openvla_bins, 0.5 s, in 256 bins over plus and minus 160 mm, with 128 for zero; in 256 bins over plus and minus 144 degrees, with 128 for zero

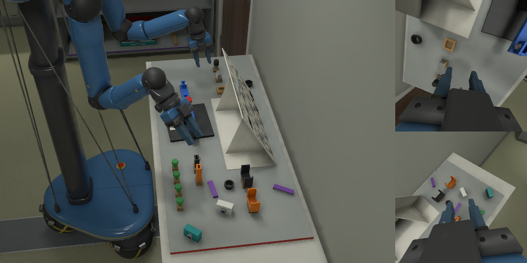R -11 19 1489, 55 80 23, -58 56 -59, 33. L 24 -301 2015, 17 73 66, -94 31 -10, 40. Base. Camera 1348, 0 -72 -70

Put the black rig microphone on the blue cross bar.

128 128 128 128 128 128 90 145 98 176 122 105 103 109 128 128 128
